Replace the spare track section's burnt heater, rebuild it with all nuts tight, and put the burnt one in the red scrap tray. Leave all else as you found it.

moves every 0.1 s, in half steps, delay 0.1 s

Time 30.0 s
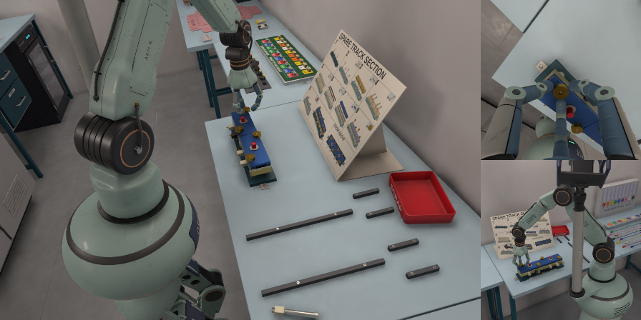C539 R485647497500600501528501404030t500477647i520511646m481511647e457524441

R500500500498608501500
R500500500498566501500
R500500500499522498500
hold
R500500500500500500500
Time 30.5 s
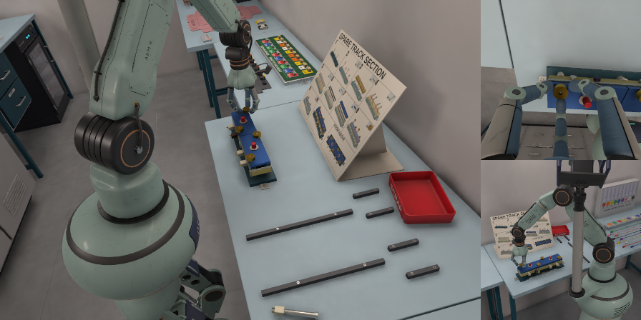C539 R485647497501600500477500403030t500477647i520511646m481511647e457524441

hold
Rt500506500i496498500m505497500
hold
R500500500500498500500t500506500i496498500
R500500500500494500500t500500499i496498500m500500499
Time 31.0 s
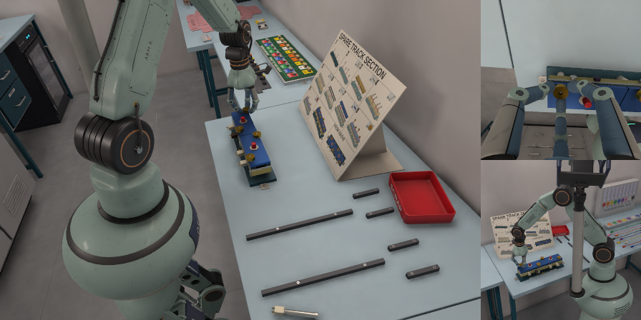C539 R485647497501600500477500403023t500481648i517510647m483510648e457524441

R500500500500488500500t500500499i496498500
R500500500500472500500t500506498i496498498m506496497
R500500500500450500500t500512496i490494495m514492494
R500500500500422500500t500515494i487491492m518490492
R500500500500400500500m517491492
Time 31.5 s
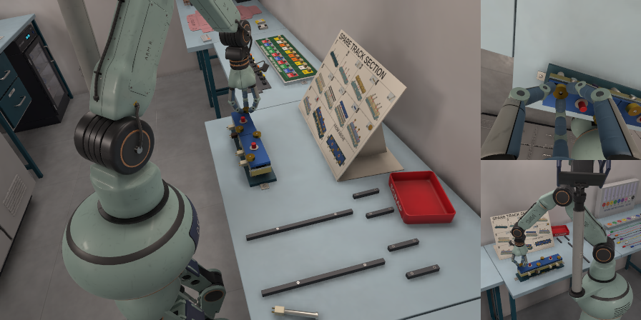C539 R485647497501600500516500401020t500483647i515510646m484509647e457524441

R500500500500388500500i487490492m517491491
R500500500501388502500t500515493i485488490m519490489
R502500499501388502500t500517492i483487489m521489488
R502500499500386500500t500517491i482487488m521488487
R500498500500384500500
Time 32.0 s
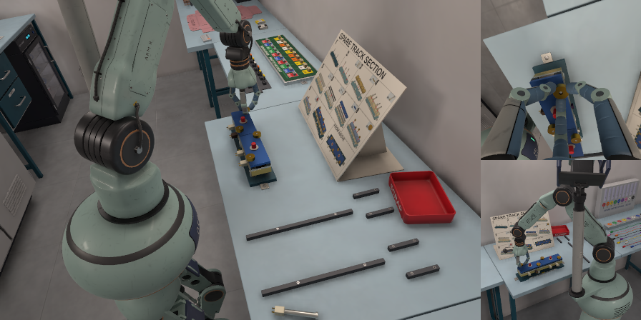C539 R485647497500600501594500466019t500483647i515509646m485509647e457524441

R500498500500384500500
R500500500500386500500
R500498500500388500500
R501498502500388500500
R501500502501386502500
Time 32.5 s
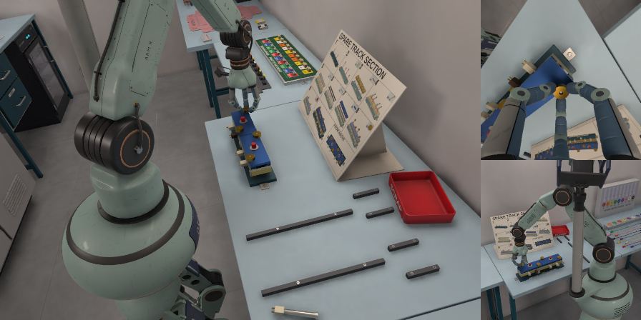C539 R485647497500600500574500567019t500483647i514509646m485509646e457524441

R500498500501386502500
R500498500500386500500
R500498500500386500500
R500498500500386500500i482486488m521489488
R500498500500388500500
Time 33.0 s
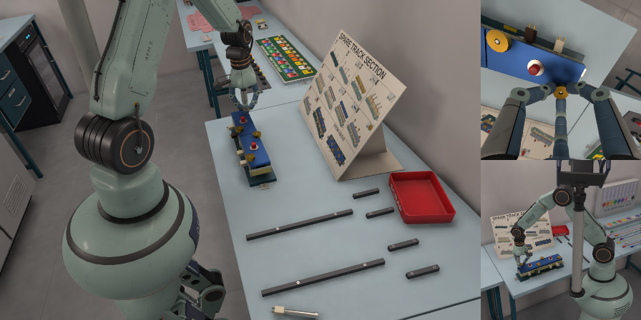C539 R485646497499600499475500597019t500483647i515509646m485509646e457525441

R500498500500388500500
R500498500500386500500
R500498500500386500500
R500498500500384500500
R500498500500384500500
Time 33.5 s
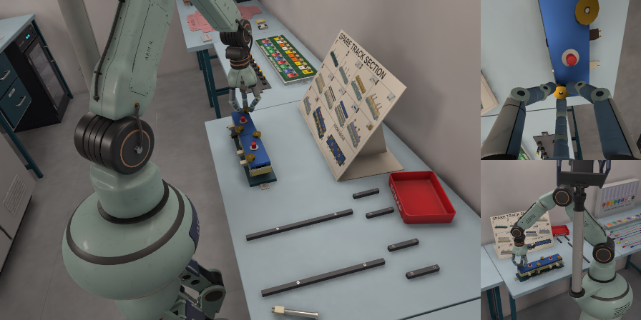C539 R485646497500600499403500524019t500483647i515509646m485510646e457524442

R500498500501386502500
R500498500501386502500
R500498500500386500500
R500498500500396500500
R500498500500434500500
